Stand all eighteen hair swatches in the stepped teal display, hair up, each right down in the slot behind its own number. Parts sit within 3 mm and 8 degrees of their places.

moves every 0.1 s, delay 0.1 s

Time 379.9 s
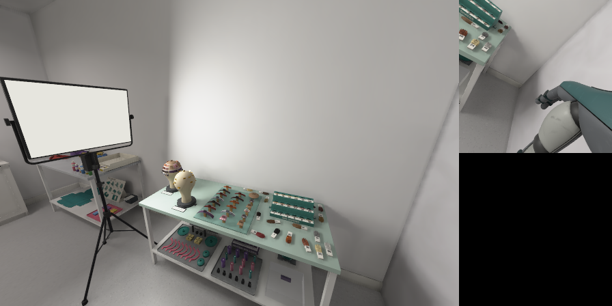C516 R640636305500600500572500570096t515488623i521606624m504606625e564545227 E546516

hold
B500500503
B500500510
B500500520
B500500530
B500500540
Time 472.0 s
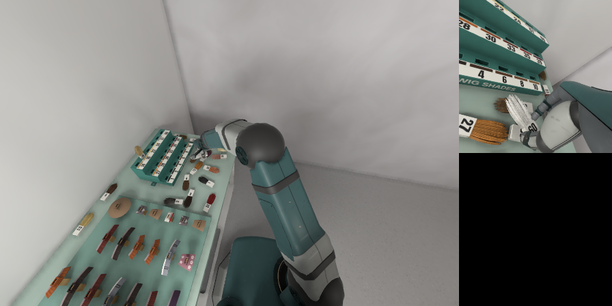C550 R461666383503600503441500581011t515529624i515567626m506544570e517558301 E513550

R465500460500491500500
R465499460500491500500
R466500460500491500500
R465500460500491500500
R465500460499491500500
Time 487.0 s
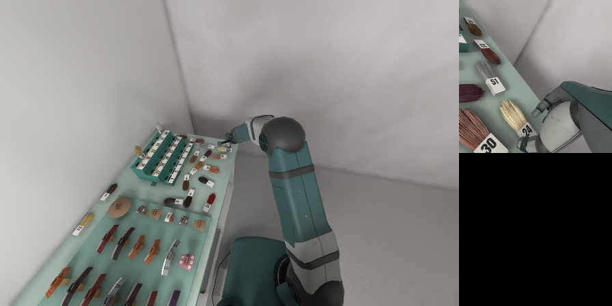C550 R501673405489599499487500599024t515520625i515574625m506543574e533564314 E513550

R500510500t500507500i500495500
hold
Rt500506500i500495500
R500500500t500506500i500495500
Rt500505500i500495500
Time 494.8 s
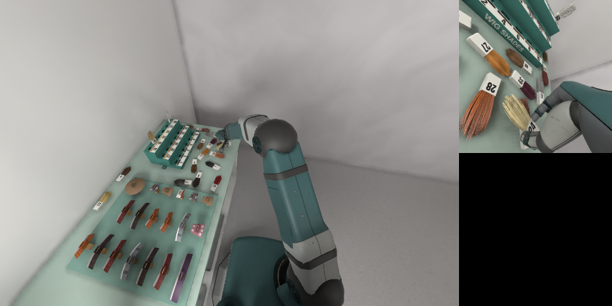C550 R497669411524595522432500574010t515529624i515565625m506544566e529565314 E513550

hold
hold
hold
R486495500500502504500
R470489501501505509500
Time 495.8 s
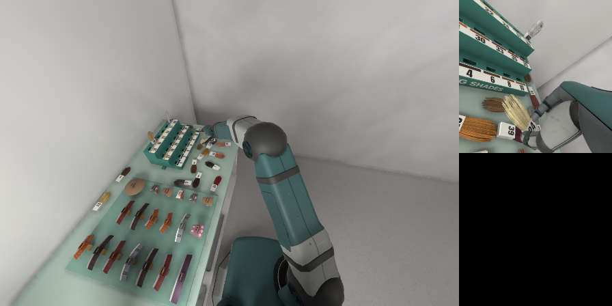C550 R470659412493598520455479587010t515530624i515564626m507544566e522566312 E513550

R462487500498514525500t501509498i501491497m500501498
R464488500497513525500t501510497i501490497m500500498
R465489500497512525500m500500498
R465489501496511526500
R465489501496510526500t501510498
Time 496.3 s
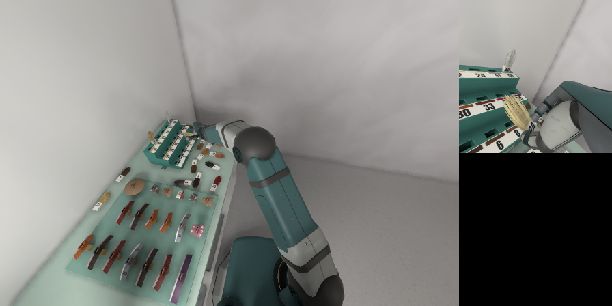C550 R449652413454586521490471595009t515530624i515564625m507545563e516569311 E513550

R465489501495509526500
R464490500494509527500
R462489501494507527500
R460490502493506527500
R457492506493505526500
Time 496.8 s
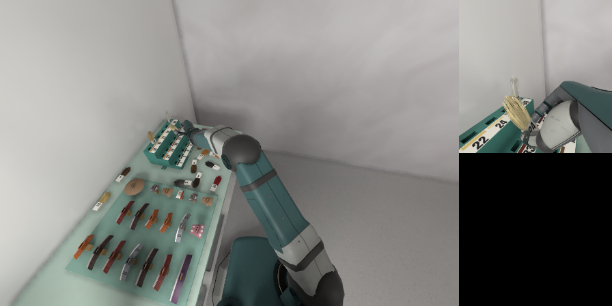C550 R427646414421557523517484597010t515530624i515564625m507545563e509577312 E513550

R456494510493504524500
R460496514494503520500
R467499515495502515500
R482500510497501508500
R495500504
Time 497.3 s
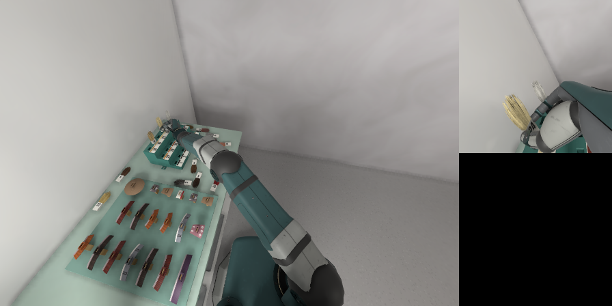C550 R408643420408532522524501597010t515530624i515564625m507545563e501596315 E513550

Rt500508498i501492498
Rt500505498i501495499
Rt500504499i500496500m500500502
Ri501496499m500499503
R500501500
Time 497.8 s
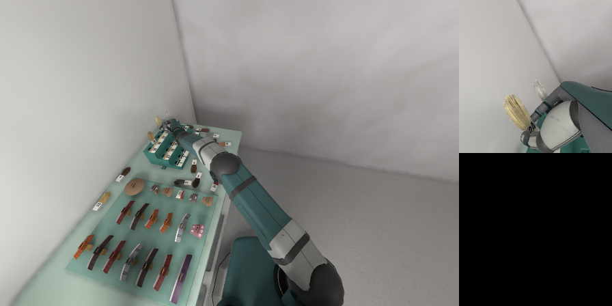C550 R408643420408532522524501597010t515530624i515565626m507544564e501596316 E513550

R500503501501500500500m500500502
R500506501
R500507501
R500507500
R501507500
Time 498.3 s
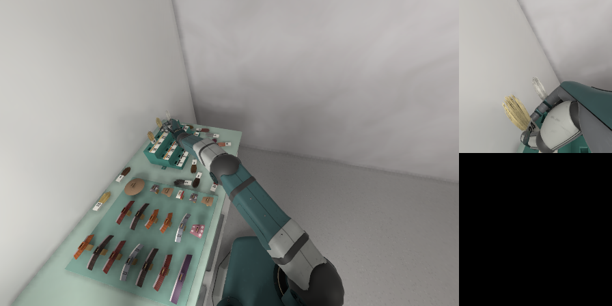C550 R408646420408532522524500597010t515529624i516565625m507544566e500599316 E513550

R501505500
hold
hold
hold
R500502500
R500504500
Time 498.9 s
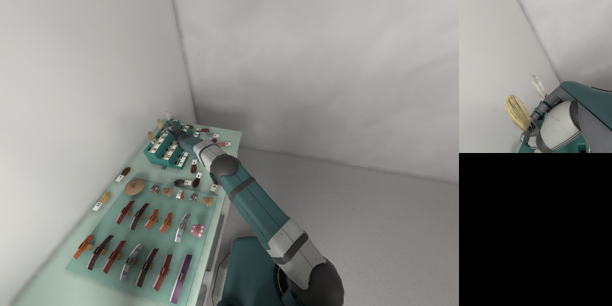C550 R408648421408532523524500597010t515529624i516565625m507544566e500600316 E513550

R500506500
R500505500t501504499i500497499
R500503500t500501500i500499500
Rt500499500i500501500
Rt499496500i500503500
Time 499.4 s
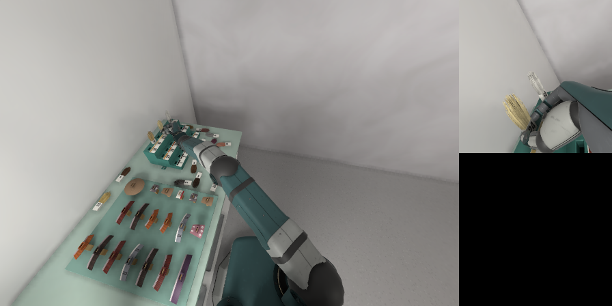C550 R408650421408532523524500597011t515529624i515566625m507544566e500602316 E513550

Ri500504500
Rt500497500i500503500
Rt500498500m500499503
Rt500498500m500499505
R502499499m500500506
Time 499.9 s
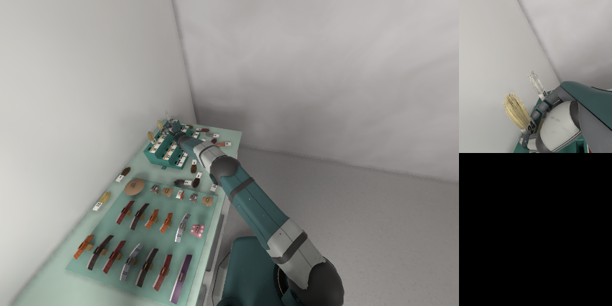C550 R408650421408532523524500597017t515525624i515569625m507543569e500602316 E513550

R508498498
R514496497500501500500
R516495496500501500500m500500502
R515495496500501500500
R510497497
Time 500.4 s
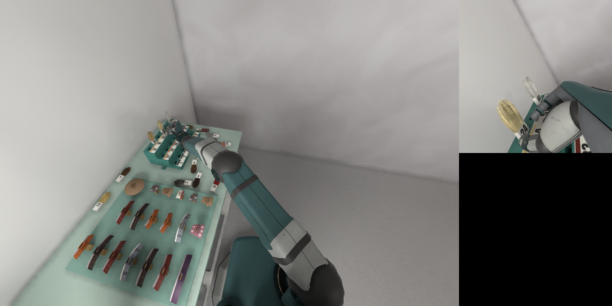C550 R414648419408532524525499597018t515524624i515570625m507544574e503593316 E513550

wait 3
R500500500
hold
hold
R499500500
hold
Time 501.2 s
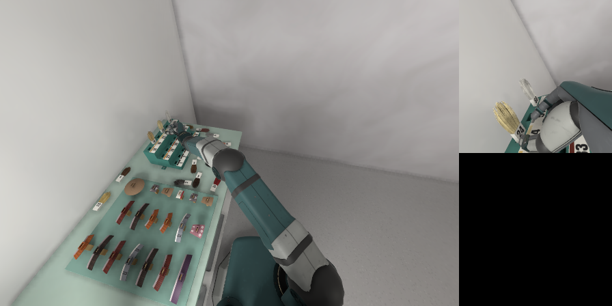C550 R415648419408532524526500597018t515524624i515570625m507544574e503592316 E513550

hold
hold
B504500500
B514500500
R501501501 B529500500
B542500500
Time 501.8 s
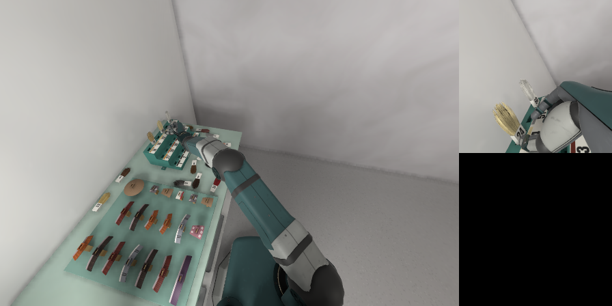C550 R415648419408532525526499597018t515524624i515570625m507544574e503592318 E513550

B552500500
B557500500
B557500500
B553500500
B546500500
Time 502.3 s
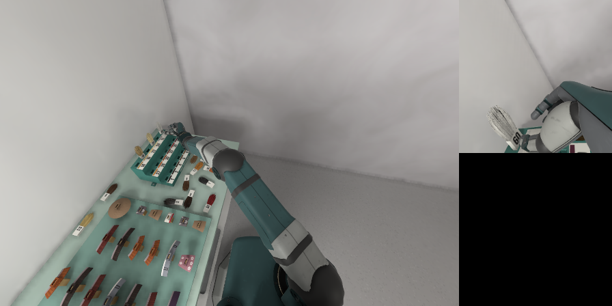C550 R415648419408532524526500597018t515524624i515570625m507544574e503592318 E513550

B534500500
B519500500
R500498498500500500500
hold
hold
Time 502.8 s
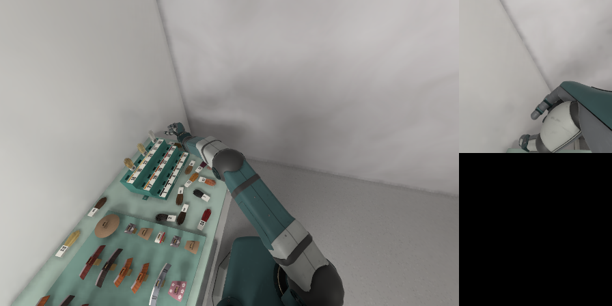C550 R415648419408532524526500597018t515524624i515570625m507544574e503592315 E513550

hold
hold
hold
R509503496503499494500
R517506491507497487500t501494500i500507500
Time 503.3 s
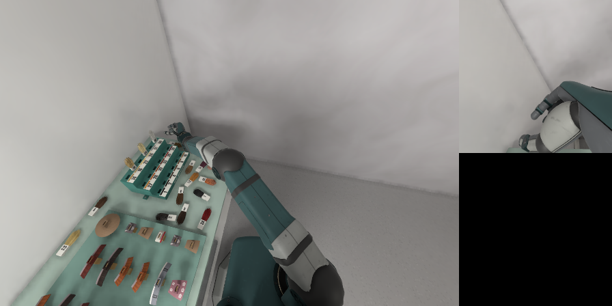C550 R417649418409535524525497597018t515524624i515570625m507544574e504591315 E513550

R521505489510496481500t501482500i500519500
R521506490511494478500t500471500i499529500
R519506490512493477500t500472499i500528498
R518506490513492476500
R517506490512492475500t500491498
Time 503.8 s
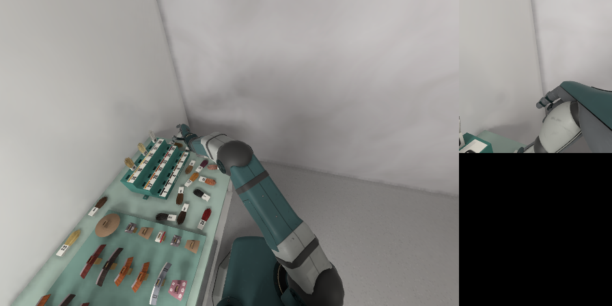C550 R428653412427563526508469595068t515491624i515604624m507544574e508580313 E513550

R516506490512491475500
R514505490512490475500
R514505491511490476500
R514506491511490476500
R513506491511489476500
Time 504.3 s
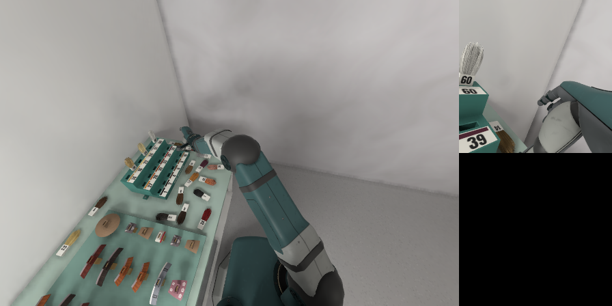C550 R437657408456584532473454584072t515488623i515606624m507544574e510573311 E513550

R513507491511488476500
R514506491511488476500
R514507491511488476500
R514507491511487477500
R515508490511487477500
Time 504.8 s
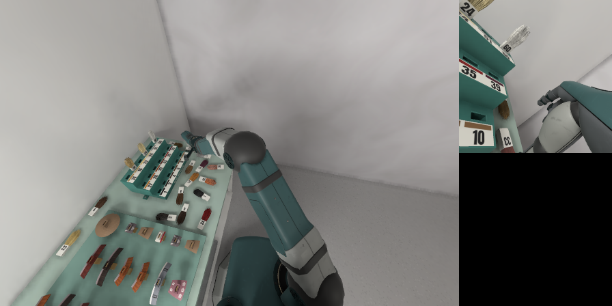C550 R446661403487589544435459564072t515488623i515606624m507544574e512568308 E513550

R516509489510486477500
R517509489510486477500
R518510489510486477500
R520510489510486478500
R521510489509487480500
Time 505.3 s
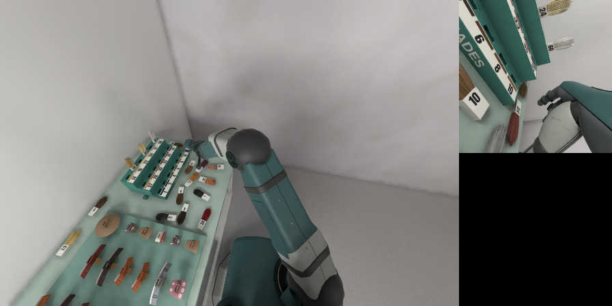C550 R456666397510579560409483537072t515488623i515606624m507544574e514565306 E513550

R521511489508489482500
R520510490506491485500
R513506494503495491500
hold
R501500500500500500500
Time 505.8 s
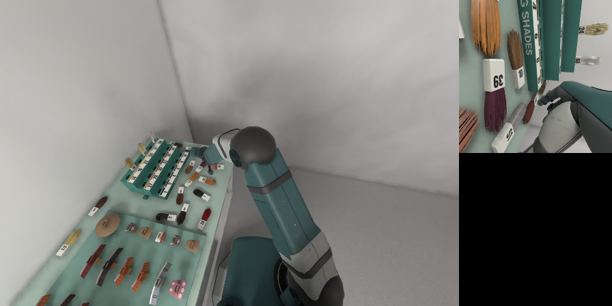C550 R464670394517571569403500523072t515488623i515606624m507544574e516563305 E513550

R500500500
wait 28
R500504500
R500508500
R500511500
R500511499
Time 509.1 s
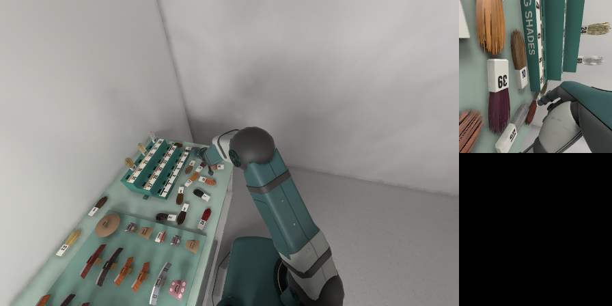C550 R464672394517571569403500524072t515488623i515606624m507544574e515565306 E513550

R500511499
R500509500
R500505500
hold
hold
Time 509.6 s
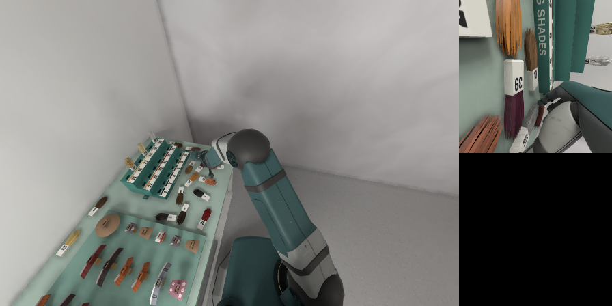C550 R464676394517571569403500524072t515488623i515606624m507544574e514567308 E513550

R500500500t500511502i500490502
hold
Rt500509501i500491501
Rt500502501i500497501
R502500500m500500499
R510499500500501500500
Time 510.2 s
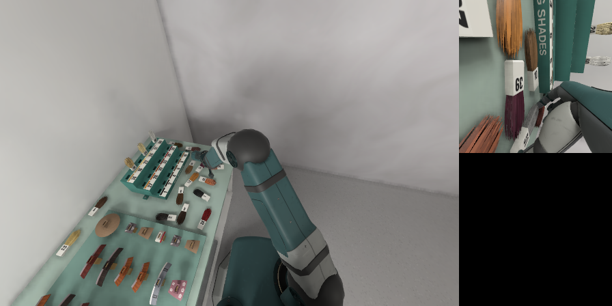C550 R464676394517571569403500524063t515493624i515600625m507544574e514567308 E513550

R519499499500503500500m500500498
R528500499500504500500
R533500500500505500500
R535500500500505500500
R535500500500505500500
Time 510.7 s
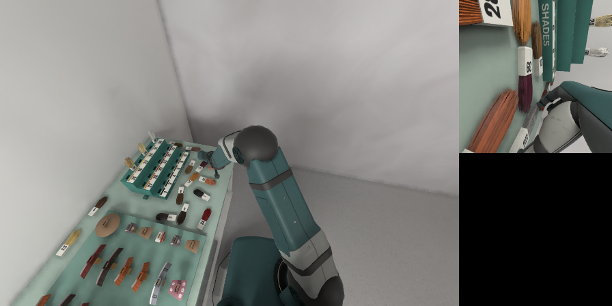C550 R477676393521571568405500530064t515493624i515600625m507544572e520563308 E513550

R531500500500505500500
R526500500500504500500i500498500
R515500500t500501500i500499500
Rt500499500i500501500
Rt500496499i500503500
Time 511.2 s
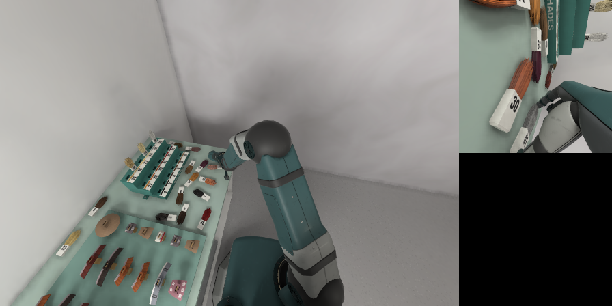C550 R489676392526570566407500536064t515493624i515600625m507544572e524561308 E513550

R501499500500500500500t500495499i500505499
Ri500504499m500500501
hold
Rm500500502
hold
R500494500
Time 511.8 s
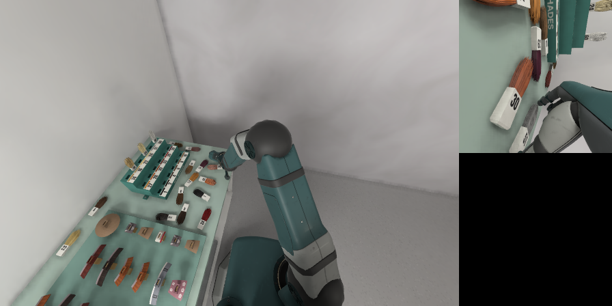C550 R490676392526570566407500536072t515488623i515605624m507544574e524561308 E513550

R500488500
R500485500
R501486500
R501491500
hold
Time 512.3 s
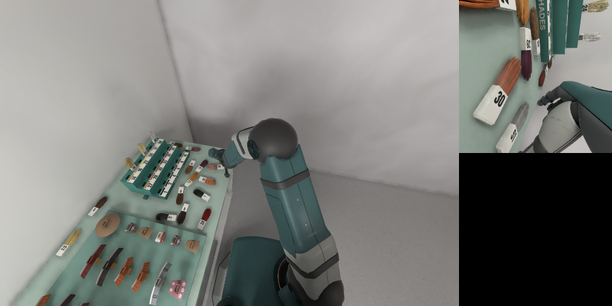C550 R490670392526570566407500536072t515487623i515605624m507544574e525557305 E513550

hold
hold
B496500500
B484500500
B468500500
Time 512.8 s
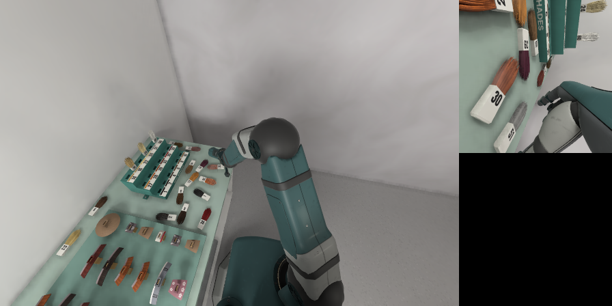C550 R490670392526571566407500536072t515487623i515605624m507544574e525557304 E513550

B455500500
B449500500
B450500500
B458500500
B472500500
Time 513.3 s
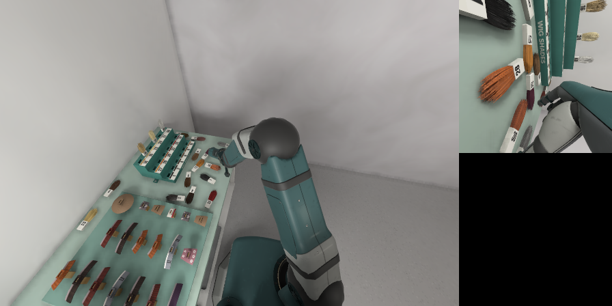C550 R490669393526570566407500536072t515487623i515605624m507544574e526557306 E513550

B488500500
hold
hold
hold
hold
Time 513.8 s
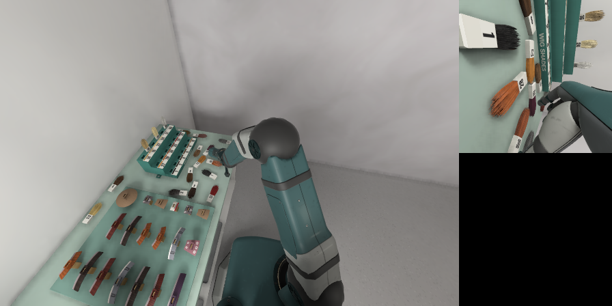C550 R490670393526570566407500536072t515487623i515605624m507544574e525557305 E513550

hold
R502499506497505505500t500511502i500495502
R505498512494510510500t500517502i500489502
R507499516492514513500t500515501i500489501
R507498517491516516500t500510500i500488500
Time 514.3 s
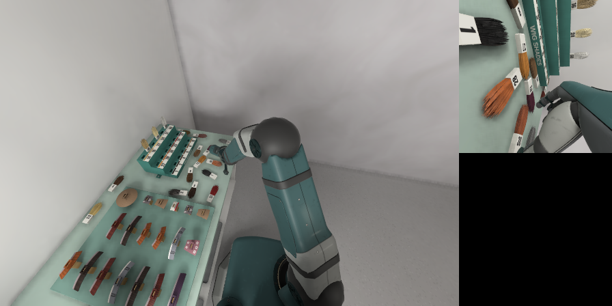C550 R491670397525578557413492548052t515503625i515595626m507544574e527558307 E513550

R506498516490517517500t500510500i500490500
R507498515490518518500t500512500i500489500
R507498515490519519500t500511500i500489500
R507498514490519519500t500509500i500489500
R507499514491519518500t500499500i500496500
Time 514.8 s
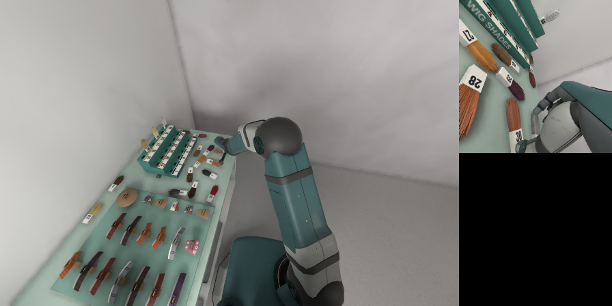C550 R494669404511593534440478577028t515518625i515578626m507544574e529560310 E513550

R507499514491519518500t500499500i500499500m500500499
R507500513491519518500t500503500i500495500m499500500
R508499513492519518500
R508499513492520519500t500502499i500498499
R508500513492520519500t500503499i500498499m500500499
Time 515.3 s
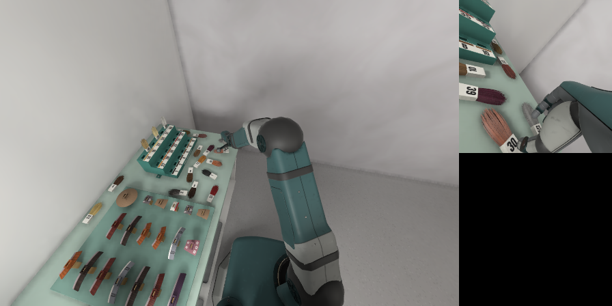C550 R497669410487597519481479596023t515520625i515572625m506544574e532563313 E513550

R509501513492520518500t500501500i500499500m500500501
R509501513492520518500t500501500m501500500
R509501514493519517500i500499500m500500499
R509500515494518516500t500501500
R508500514495516514500i500499500
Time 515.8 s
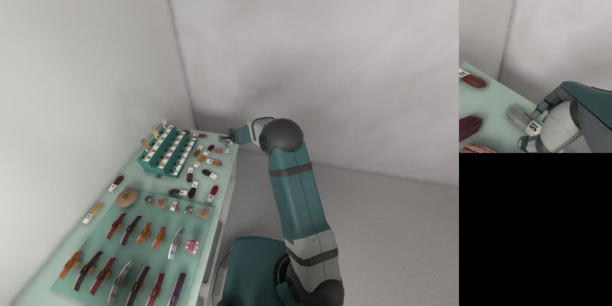C550 R500669418461591515521493597020t515522624i516571625m506544573e534567317 E513550

R507501512496513511500
R505501508497508507500i500499500
R503500503i499500500m500500502
hold
Rm500500501
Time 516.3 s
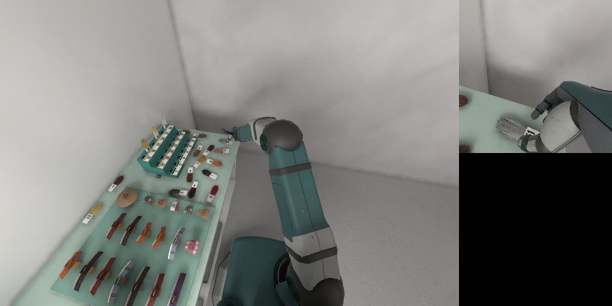C550 R502670421453587517534500594020t515522624i515571625m506543574e535569319 E513550

hold
R500503500
R500508500
R500511501501500500500
R500511501
R500510500
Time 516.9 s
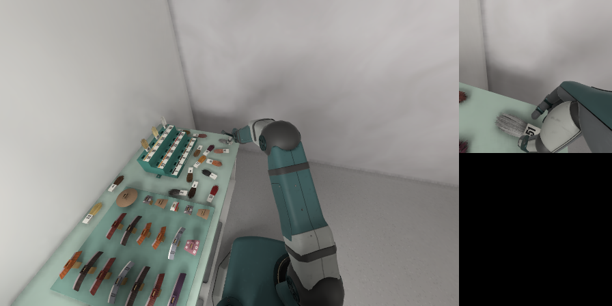C550 R502674422453587517534499594020t515522624i515571625m506543574e535571320 E513550

R500509500t500505500i500495500
R500505500
R500502500t500505500i500495500
Rt499505500i500495500
Rt499505500i500495500
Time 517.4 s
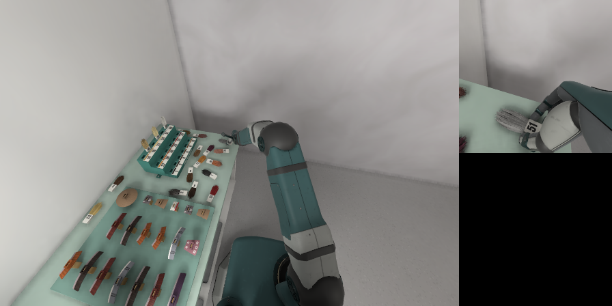C550 R502676422453587518534499594012t516527625i515565626m506543574e535573321 E513550

Rt499505500i501494500
Rt499501499i500498499
R500501501498496496500t499501499m500500499
R499500502497492491500i500499499
R499499502497488488500
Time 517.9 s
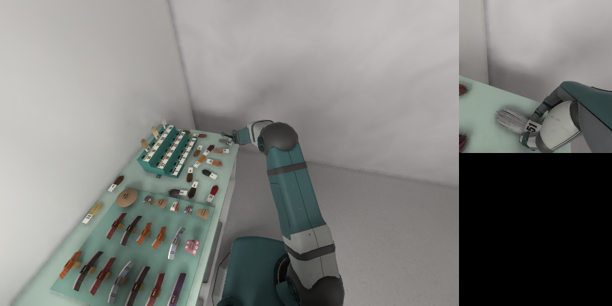C550 R502676422458590513529500596011t516527624i515564625m506544574e534573321 E513550

R498499501497486486500
R498499501498484485500
R498499501499483485500
R498499501499482485500
R497500501500481486500
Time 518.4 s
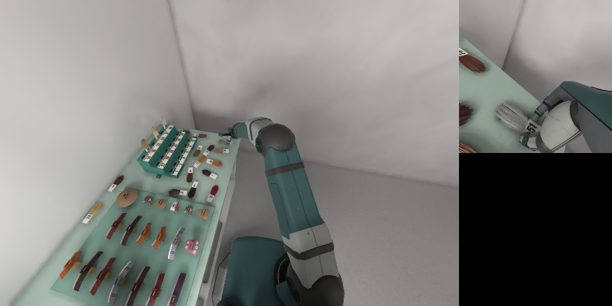C550 R502676422482598500498500600011t516527624i515564625m506543573e533575322 E513550

R497500500502481486500
R497499500503481487500
R497500499503481487500
R497500499504481487500
R497500499505482488500
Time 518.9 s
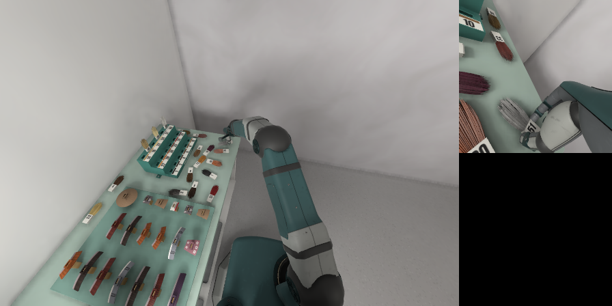C550 R501676422508600503463500593011t515527624i515564625m506543573e531576322 E513550

R498500499506483489500
R499500498505485490500
R499500498505488492500t500501500i500499500m500500499
Ri500499500
R499500500501498499500t500499500i500501500m500500501
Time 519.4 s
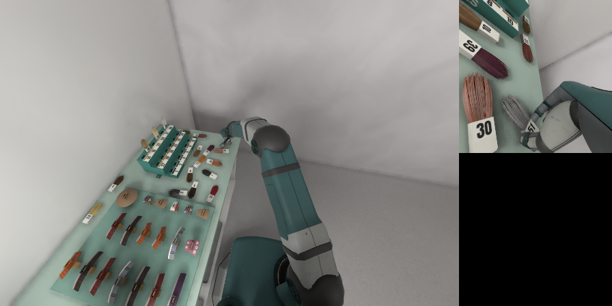C550 R501676422521597515442500582012t515527624i515564625m506544573e530575322 E513550

Rt500497500i500503500m500500501
R500500500t500495500i500506500
Rt500493500i500508500
Rt500495500
Rt500498500
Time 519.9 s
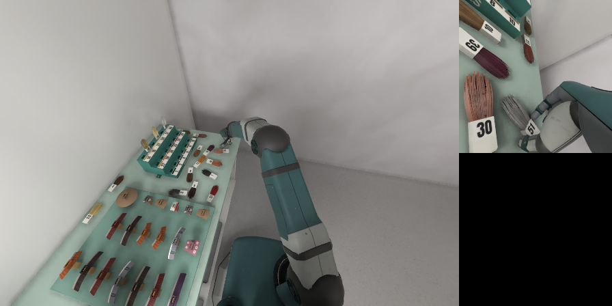C550 R501676422521596515442500581022t515520624i515572625m506544574e530575322 E513550

hold
Rt500501500
hold
R500499500
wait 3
R500501499499501501500
R501502498499502501500t500505500i500495500
hold
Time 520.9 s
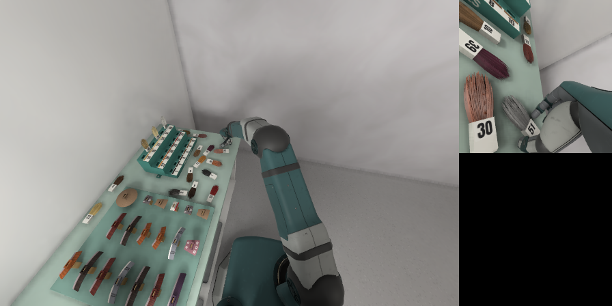C550 R501676421521597514443500582021t515522624i515572626m506544574e530575322 E513550

Rt500505500i500495500
R500501500t500505500i500494500
Rt500505500
Rt500505500i500494500
Rt500505500i500493500
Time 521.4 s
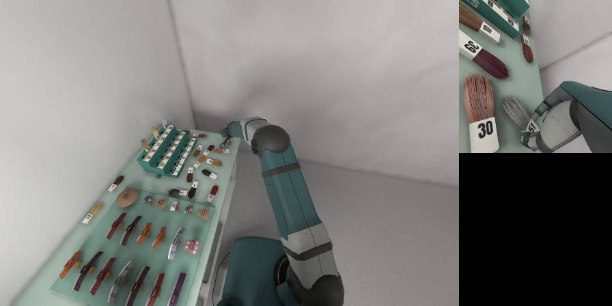C550 R501676421520597514443500582011t515529625i515566626m506544574e530575322 E513550

Rt500502499i500496499
Rt501506498i501493497m500500499
Rt501510497i502489496m500500497
R500500500t502511497
R500494500m500500497
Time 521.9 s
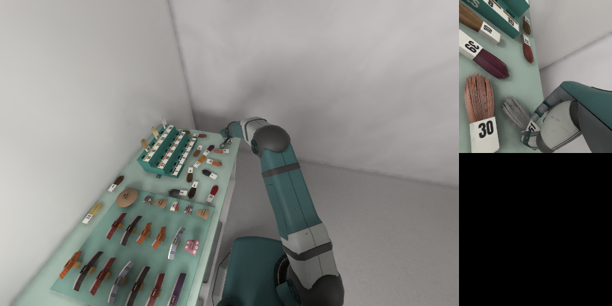C550 R501676421520597514443500582009t515529624i515563625m506544571e530575322 E513550

R499486500500501501500t501507498i501493498m500500497
R494479499500501502500t500504499i500496499m500500497
R485478498501502504500m500500497
R467479496502505510500t500505499m500500497
R452480493503509516500m500500499
